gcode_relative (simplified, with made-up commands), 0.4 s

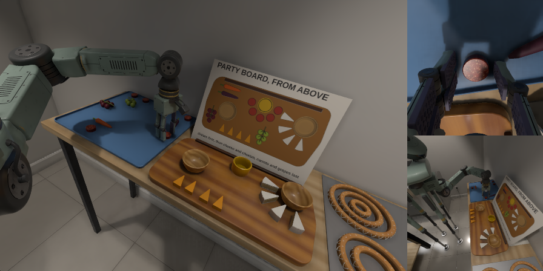R 625 -200 29, 0 0 -100, 86 -50 0, 44. Base. Camera 83 -346 435, 81 1 -58, 13 -98 16

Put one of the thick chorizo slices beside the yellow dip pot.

G91 G1 X0.0 Y-0.1 Z-4.8
